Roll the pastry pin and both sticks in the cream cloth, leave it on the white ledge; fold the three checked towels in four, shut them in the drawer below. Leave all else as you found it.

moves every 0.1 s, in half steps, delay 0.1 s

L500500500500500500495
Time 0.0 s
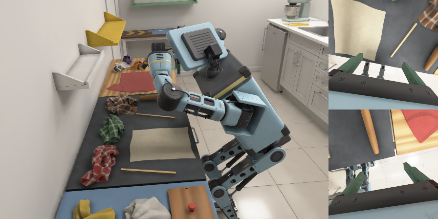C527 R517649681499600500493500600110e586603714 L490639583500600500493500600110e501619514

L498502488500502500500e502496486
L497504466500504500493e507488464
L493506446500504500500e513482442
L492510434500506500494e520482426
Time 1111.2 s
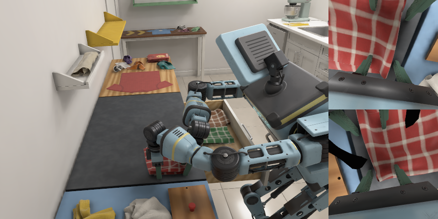C527 R516695485472596499493499600060e536635561 L487694482503600501507501400060e547649436

R498508502
hold
R498508502500500498496 L500510498498500498496
R498510502
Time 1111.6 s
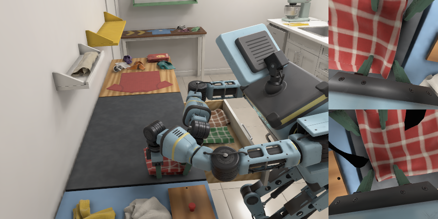C527 R516695485472596500493498600051e536635561 L487694483503600501506501400051e547649437

R498510500498500500495 L500512498498500498495
R498508502 L500512500
R498510502500498500496 L500512500498498498495
hold
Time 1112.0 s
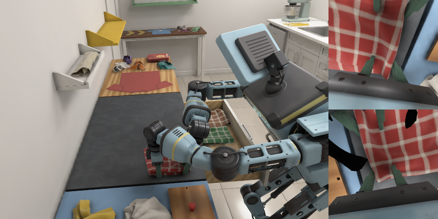C527 R515695485472596500493498600042e536635561 L487694483503600502506501400041e547649437

R498510500498500498497
L500510498
R498508500498500500497 L500512498498500498496
hold
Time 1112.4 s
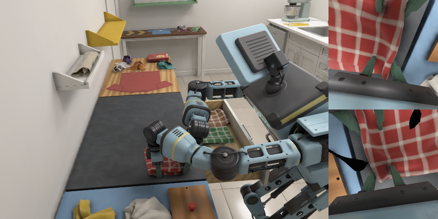C527 R515695485472596500493498600037e536635561 L487694483503600502507501400037e547649437

R498510502 L500512498
L500510498496500498497
L500512498496500500490
hold
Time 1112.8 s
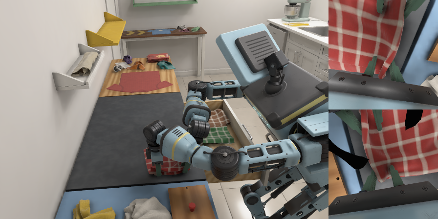C527 R515695485472596499493499600037e536635562 L487694484503600501507501400028e547649437

L500512496498500498509
hold
hold
hold
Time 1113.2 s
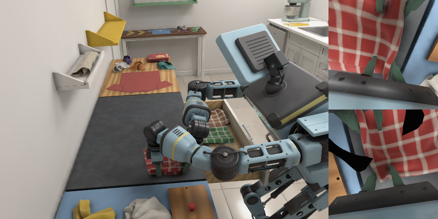C527 R515695485472596499493499600037e536635562 L487694483503600501507501400037e547649437

R498510500500500498496 L500510498498500498495
R498508502
L500512500
R498510500
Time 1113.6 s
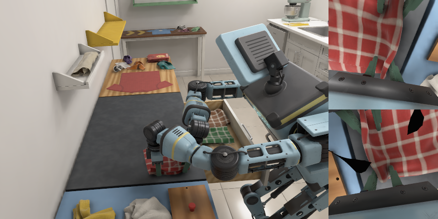C527 R515695486472596500493498600033e536635562 L487694484503600501507501400032e547649437

hold
hold
hold
L500510498
hold
L500512498
hold
hold
hold
hold
hold
hold
hold
hold
hold
hold
L500510498
hold
L500512498
hold
hold
hold
hold
hold
hold
hold
hold
hold
hold
hold
hold
L500510498
hold
L500512498
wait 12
R498510502500500500495 L500510498498500498496
L500512500
hold
hold
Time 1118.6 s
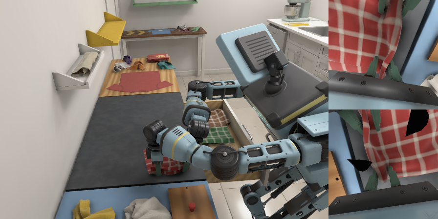C527 R515695486472596500493498600028e536635562 L487694484503600501506500400028e547649438

R500510502498500500495 L500510498500498498495
L500510500
R498510500500500498495 L500512500498500498494
R498510502500500498500
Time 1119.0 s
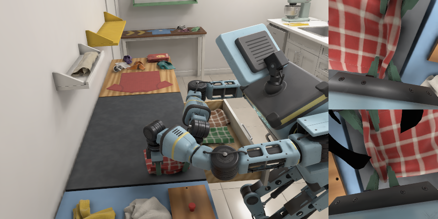C527 R515695486472596500493498600019e536635562 L487694484503600501507501400019e547649438

R498510502498500498495 L500512500498500500495
hold
R500510504500500500494 L500510500500500498495
hold
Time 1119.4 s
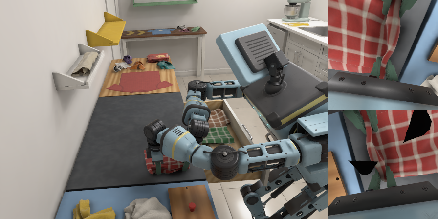C527 R515695486472596499493499600013e536635563 L487694484503600501507500400012e547649438

R498510506500500498494 L500512500498500498495
L500512502
R498510504500500500494 L500510502500500498495
R498510504502500500494 L500510502500500498495
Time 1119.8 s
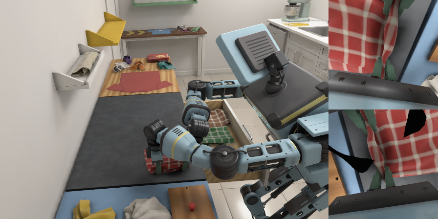C527 R515695486472596499493499600008e536635563 L487694485503600500507500400006e547648438

hold
R498510504
hold
L498512500
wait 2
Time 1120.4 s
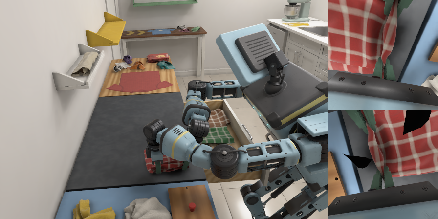C527 R515695487472596499493499600008e536635563 L487694485503600501507500400006e547648439

R498500508500500498500 L500500504
R500486510500500496500 L500488508500500496500
R500470512 L500472512500500496500
R504458514498500496500 L502458514500498496490
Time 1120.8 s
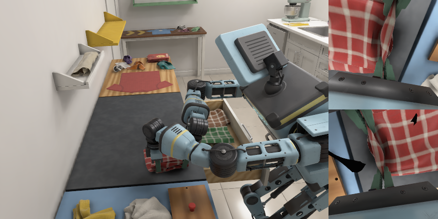C527 R515691489474596499493499600007e536634565 L487691486505600501507500400005e547646441

R504452514 L502452514
R502452514500500496500 L500452516500500496500
R502456514e502474512 L500456514
R504460514500500496500e502474510 L502460514500500496500
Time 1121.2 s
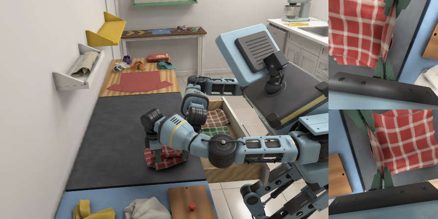C527 R515681492476597499493500600007e536629569 L487681490508600501507500400004e546640446

R504466510e502482508 L502466508500500496500
R502476506500500496500e502490508 L500476508
R500488504e502490506 L500486504500500498500
Re500500500
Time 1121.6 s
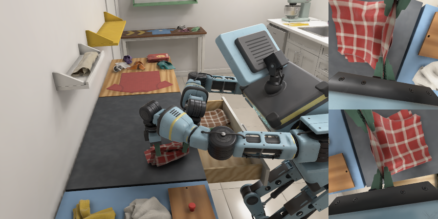C527 R516675493478598499493500600007e536625570 L488675491511599501507500400004e546635450

hold
hold
hold
R502486500500496500500 L500488498500496500500
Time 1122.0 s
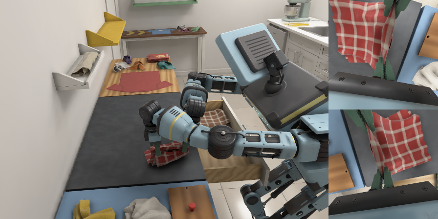C527 R516675494478598499493500600007e536626570 L488675491511599501507500400004e546635450

R504472500500494500500 L502474498500494500500
R506460502500492500500 L504460498500492500500
R508454504500492498500 L506452496500492500500
R506444504500492498500 L508444496500492500500
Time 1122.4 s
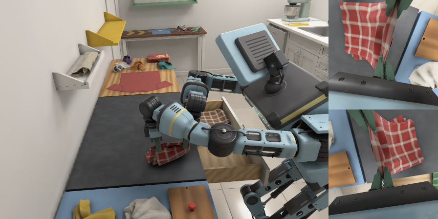C527 R517667494478598497488500599007e537622571 L489667491511599501513500401004e547631450

R506440504500492498500e508464504 L508440496500494500500e504454496
R508436504500494500500 L508434496500494500500e506446496
R508434504500494500500 L508432494500492500500e508446504
R508438502500492498500 L508436494500492500500e510452504
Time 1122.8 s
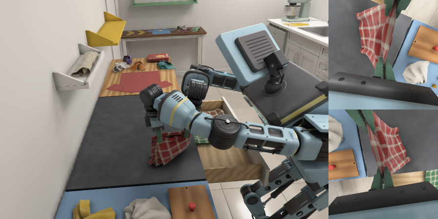C527 R518653495479598496482500598007e539614572 L491653490511599502518500402004e548621449

R508442502500492498500 L508440496500492500500
R506446504500492500500 L506446496500492500500
R506454504500492500500 L506452498500492498500
R504464502500494498500 L504462498500492498500
